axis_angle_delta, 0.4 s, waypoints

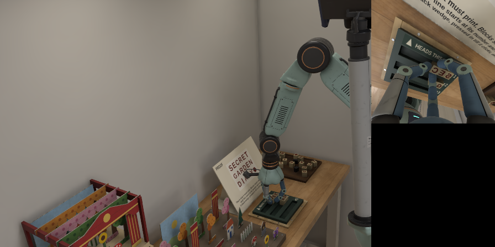R 300 266 33, 2 -3 -100, 50 -86 4, 16, tips 0 -13 147, 18 8 147, -15 7 147. Base. Camera -822 1017 943, 86 -33 -39, -40 -91 -10

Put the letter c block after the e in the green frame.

position: 0.0 -0.1 0.0; gripper: 3.2; thumb: 0.0 -0.9 0.0; index: 0.5 0.4 0.0; middle: -0.7 0.5 0.0
